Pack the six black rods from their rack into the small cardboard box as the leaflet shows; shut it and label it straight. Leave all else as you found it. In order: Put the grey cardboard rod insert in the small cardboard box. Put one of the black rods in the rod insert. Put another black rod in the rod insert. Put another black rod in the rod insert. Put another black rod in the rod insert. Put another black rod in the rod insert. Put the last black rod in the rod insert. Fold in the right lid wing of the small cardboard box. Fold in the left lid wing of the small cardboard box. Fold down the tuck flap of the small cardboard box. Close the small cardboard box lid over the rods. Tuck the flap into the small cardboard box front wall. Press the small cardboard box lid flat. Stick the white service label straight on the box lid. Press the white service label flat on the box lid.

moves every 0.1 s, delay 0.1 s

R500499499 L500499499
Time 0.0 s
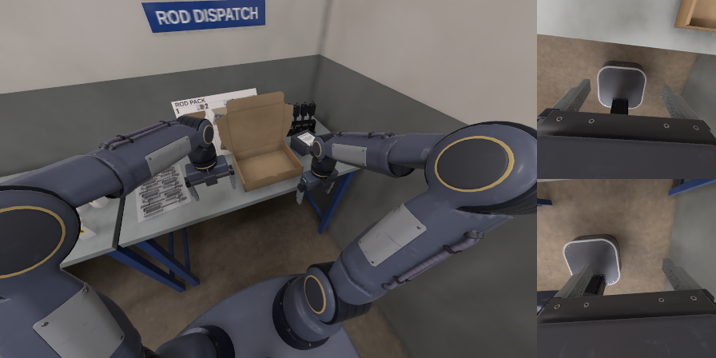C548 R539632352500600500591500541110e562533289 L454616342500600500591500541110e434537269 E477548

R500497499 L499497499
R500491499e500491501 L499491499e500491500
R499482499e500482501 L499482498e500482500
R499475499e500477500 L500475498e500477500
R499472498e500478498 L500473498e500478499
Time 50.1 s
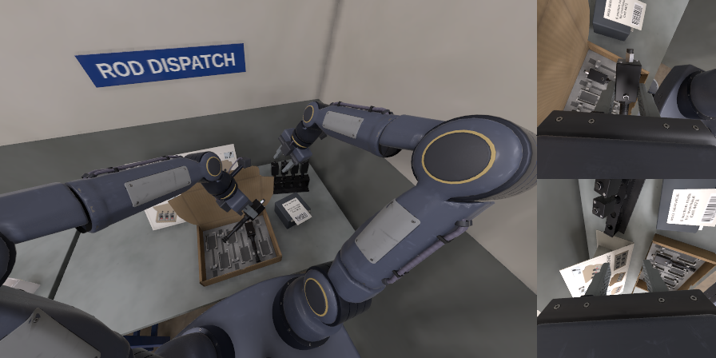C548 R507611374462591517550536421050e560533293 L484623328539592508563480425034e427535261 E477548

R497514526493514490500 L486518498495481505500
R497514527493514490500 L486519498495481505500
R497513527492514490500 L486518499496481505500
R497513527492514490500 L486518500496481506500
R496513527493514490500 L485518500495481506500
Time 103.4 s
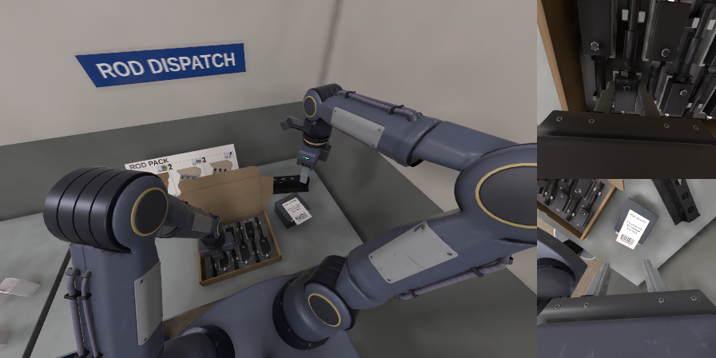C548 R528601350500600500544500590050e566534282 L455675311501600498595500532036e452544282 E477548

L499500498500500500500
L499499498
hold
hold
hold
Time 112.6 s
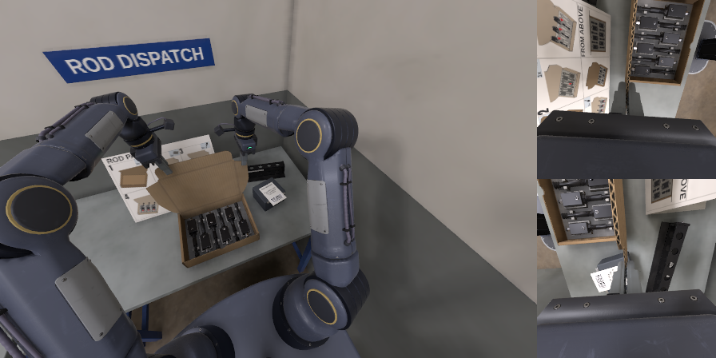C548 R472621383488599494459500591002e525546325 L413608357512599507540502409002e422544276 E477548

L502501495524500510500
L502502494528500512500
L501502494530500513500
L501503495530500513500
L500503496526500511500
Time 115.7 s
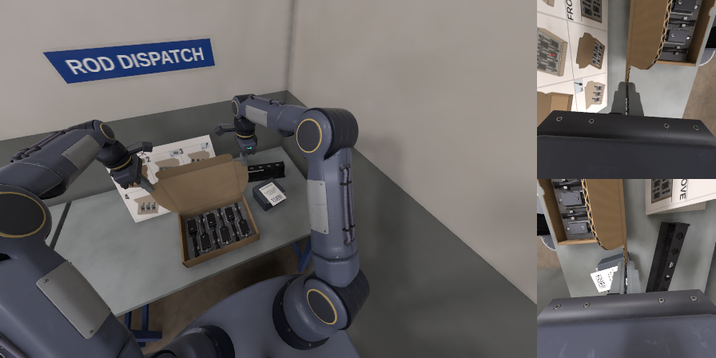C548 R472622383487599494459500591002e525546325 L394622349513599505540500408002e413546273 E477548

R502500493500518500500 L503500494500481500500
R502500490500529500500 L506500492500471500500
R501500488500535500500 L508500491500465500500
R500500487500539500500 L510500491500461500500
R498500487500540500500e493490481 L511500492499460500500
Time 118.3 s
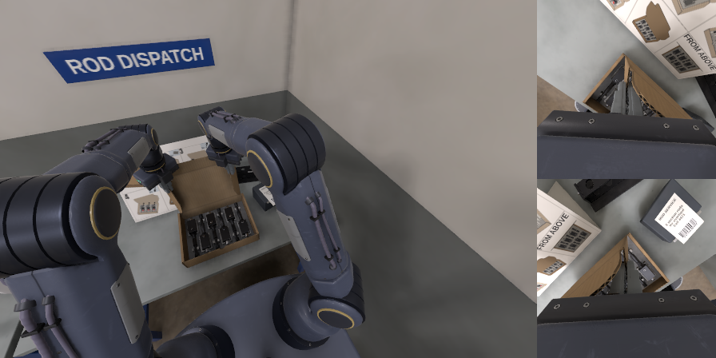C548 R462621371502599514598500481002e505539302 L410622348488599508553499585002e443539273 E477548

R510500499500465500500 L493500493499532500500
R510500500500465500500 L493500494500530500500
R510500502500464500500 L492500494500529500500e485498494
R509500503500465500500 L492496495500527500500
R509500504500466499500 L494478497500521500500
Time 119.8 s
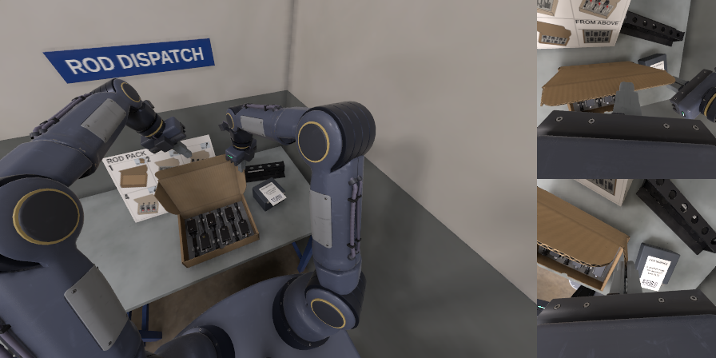C548 R471621374488599508555500583002e523538311 L434596367532590529588460526000e431540273 E477548

L518525509503498493500
L505520500
L501508498
hold
hold
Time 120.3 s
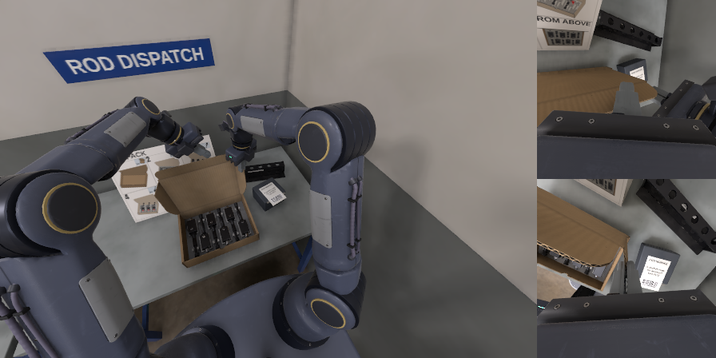C548 R471621374488599508555500583002e524538311 L443603374542584535581448526000e431542277 E477548

L504500489
L508501480500501500500
L510503475
L510508476
L509516478
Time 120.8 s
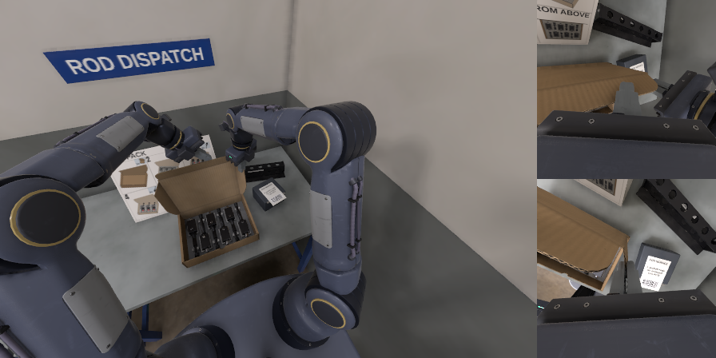C548 R471621374487599508555500583002e524538311 L446603368543583535581448525000e431539271 E477548

L507523482
L505528488
L503530494
L500529500
L499525503
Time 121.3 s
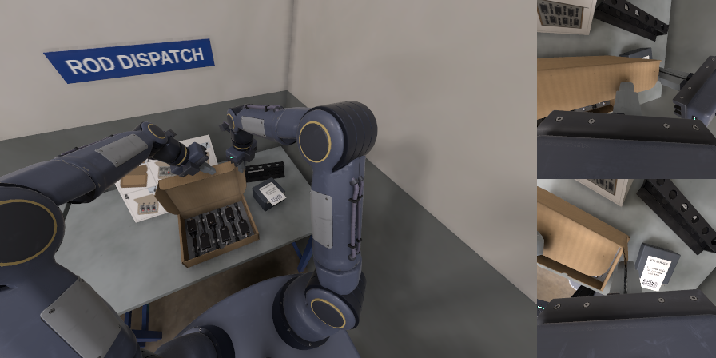C548 R471622374487599508555500583002e524538311 L448613362543583536581447525000e430537268 E477548

L499519502498500500500
L501510499
L502494495
R500500499500500500522 L503480492
L501470496
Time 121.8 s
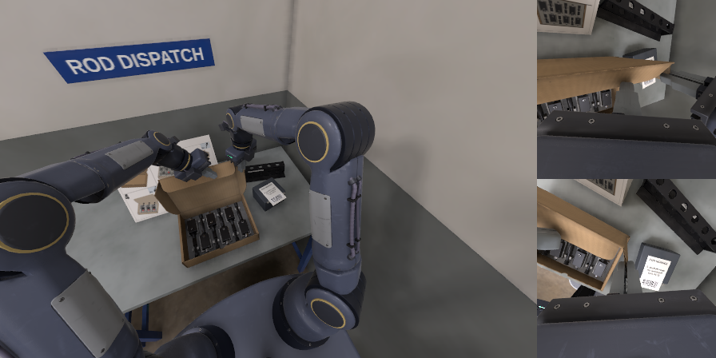C548 R471621375488599508556500583002e523538311 L448618363543583535581448525000e430538270 E477548

L497466501500499500540
L484470500497496501540
R500498499500499500500 L470476497494491502540
R502489499501493500500 L453485492490486504540e501500500
R503478500501488500540 L442493487487482505540e500502504
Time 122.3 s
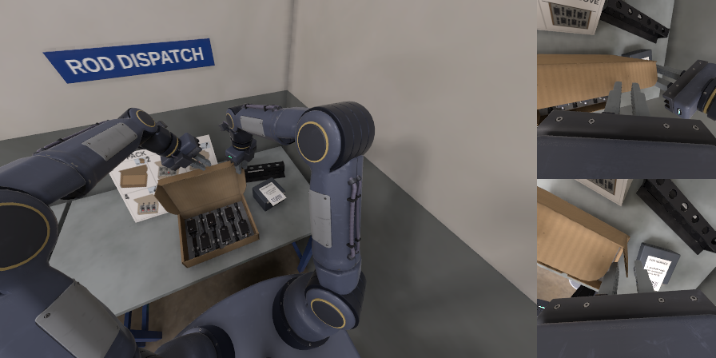C548 R471622374488599507555500583024e523538311 L442603361540585534580450532022e430536266 E477548

R503463501501489500540 L436497485486480505534e497504508
R502455501500497501532 L434498484486480505500
R500465503496513502500 L433498484485480505500
R498485505492529503500 L438499485486481505500
R497497507491537503500 L453506489490485504500
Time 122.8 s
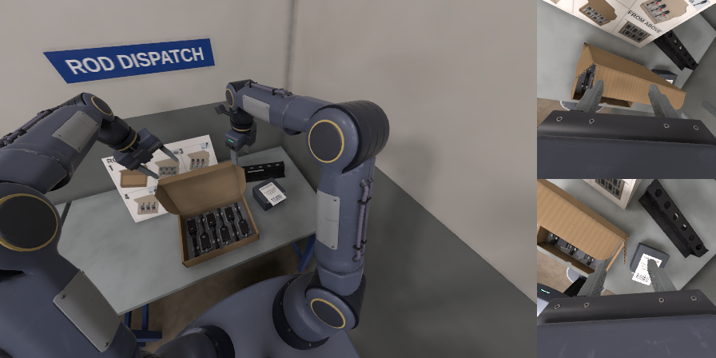C548 R472605376486599506550502586064e527537310 L411601354523595522566468568070e428538269 E477548

R497499507491540503500 L470511492493490502500
R497498506491540503500 L487509495
R497499506491539504500 L496503498499499501500
R497499506491538504500
R498499506491536504500
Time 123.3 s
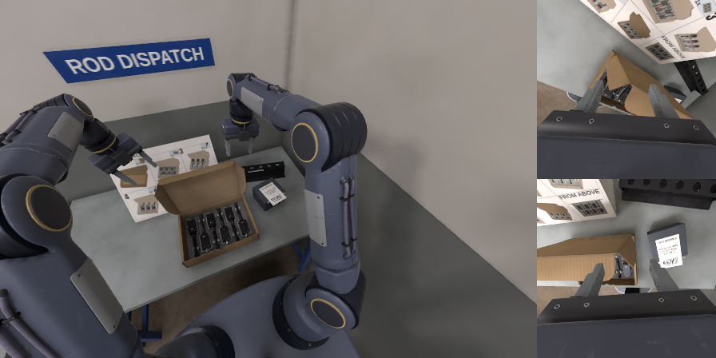C548 R470604379483598500593516533070e521539312 L396604350517598514555479580070e425542274 E477548

R498499505493529503500
R499498504495521502500
R500499501498511501500
hold
hold
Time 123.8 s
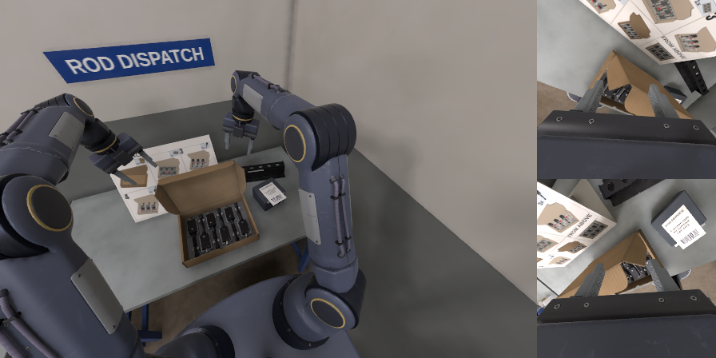C548 R469604382478598498597521487070e519540314 L396604350516598514556479580070e425542274 E477548

R500499499
hold
hold
R500513499 L501512499
R500526499 L501526499
R501537497e494503503 L501538497
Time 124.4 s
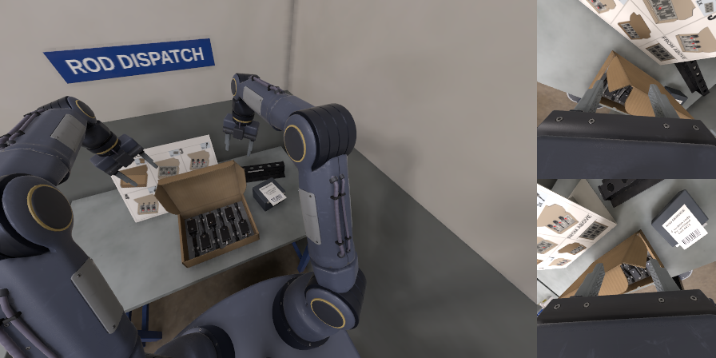C548 R468607382478598498597522487070e519540314 L396607351516598514556479580070e425542274 E477548

R503537493 L503538493501500500500
R508528481502500501500 L509528481502500501500
R512516470503500501500 L514516470503500502500
R514511463504500502500 L517510465504499502500
R511512464505500502500 L518511467505499502500
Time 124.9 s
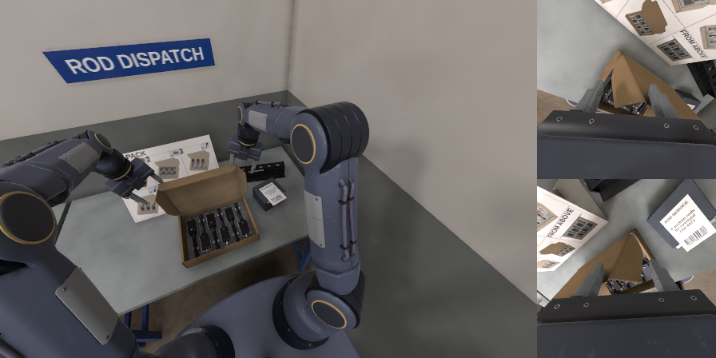C548 R472622373477597501597523488070e521538310 L400622342515597517556477580070e426539269 E477548

R505513469504500502500 L518512475504500502500e506489474
R498512472503500501500 L520511482504500501500e507492482
R491509477502500500500 L522509491503500501500e507495489
R486506481502500500500 L523506496502500501500
R482504483502499501500 L523504500
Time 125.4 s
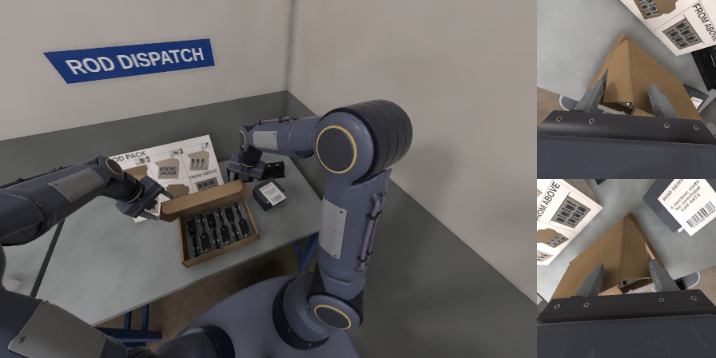C548 R472627360474596507596526488070e528533301 L411628333512596524556473578070e429533256 E477548

R482504484 L523503501501500501500
R490508483502500501500 L519508495503500501500
R500514482503500501500 L512513488504500501500
R506518482504500502500 L508517483504500501500
R507520482504499502500 L507520482503500501500
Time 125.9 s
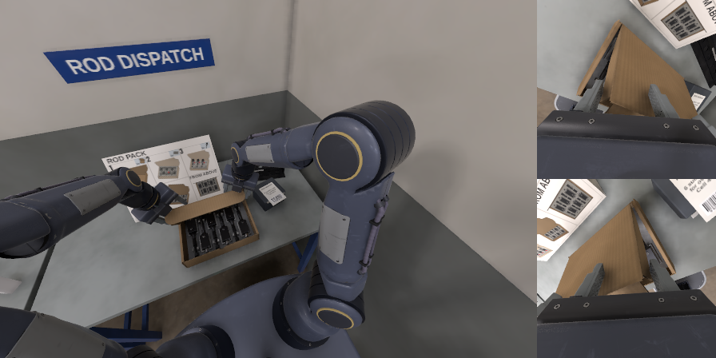C548 R467632352472595512595529490070e527532298 L419633331510595528557471577071e431532253 E477548

R508521484503500501500 L506521484503500501500
R508522486502500501500 L504522484503500501500
R509523489 L502522485502500501500
R511523491501500500500 L499523485501500501500
R513522493 L496522486
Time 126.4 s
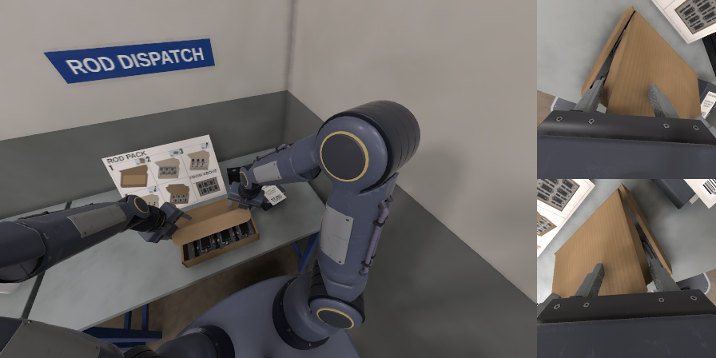C548 R472644345470594516594532491070e528532298 L421644323508594533558468575071e429531252 E477548

R513520495 L495518487
R509512497 L496498492
L499477497500499500500
L505466499497491499500
L510471498494483499500
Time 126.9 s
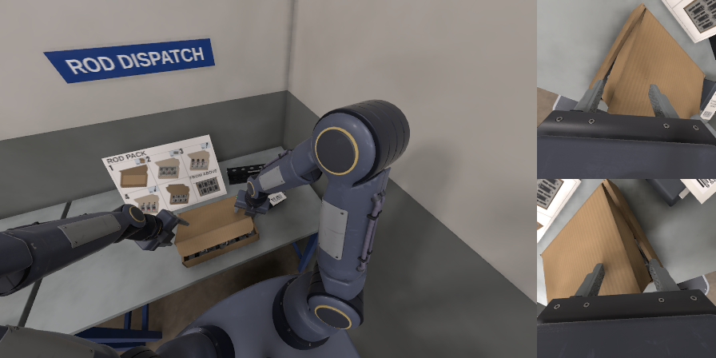C548 R476650344470594516594532492070e528533301 L420643319508594533556468576070e428531249 E477548

R501500499 L515482498491476498500
L517492498490471497500
L519498498489469497500e541501516
L519498498489469498500
L519498498490469498500
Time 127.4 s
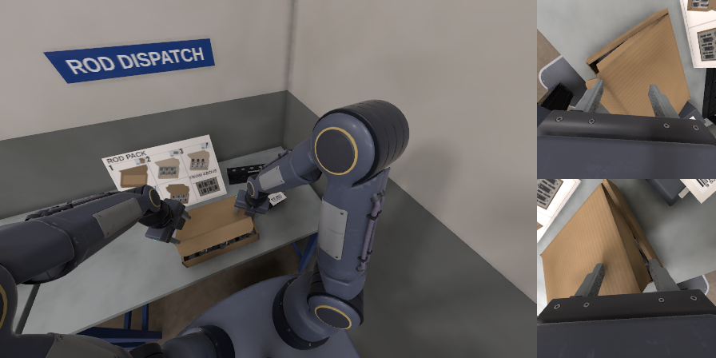C548 R476650344470594516594532491070e528533301 L428637319500598519514482597070e443529249 E477548

L519498497490469497500
L518500497490470497500
L517503498491474497500
L511514498494483498500
L505523498497492499500
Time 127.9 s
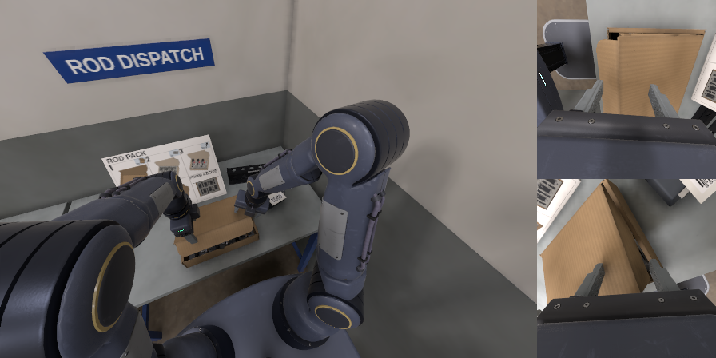C548 R476650344470594516594532492070e527533301 L436637318500600501463499593070e460533257 E477548

L501518498
hold
L500500499
hold
L500500499
L500505499
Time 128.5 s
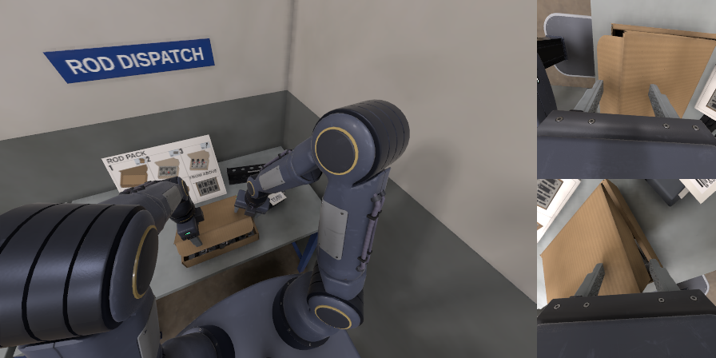C548 R476650344470594516594532491070e527533301 L437643318500600500460500592070e462535263 E477548

L500512499501500501500
L500515500505500502500
L500515501509500503500
L499515501511500504500
R500498499 L499516502511500504500
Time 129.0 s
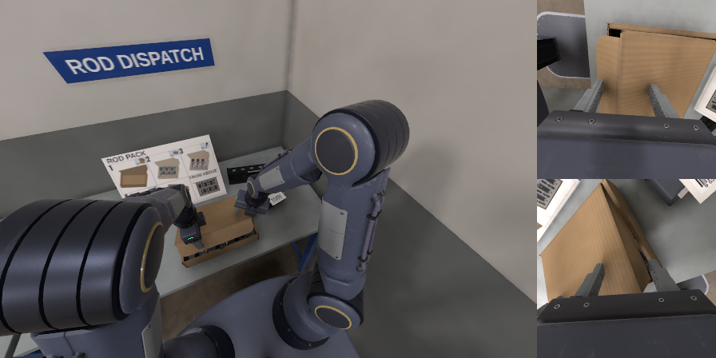C548 R476650344470594516595532492070e527533301 L437649318497600506460494591071e462536264 E477548

R500490500 L498515503509500504500
R500480500 L498515504506500503500
R500469499 L499515503504500502500
R500464499 L499516501
R499467499 L500515498
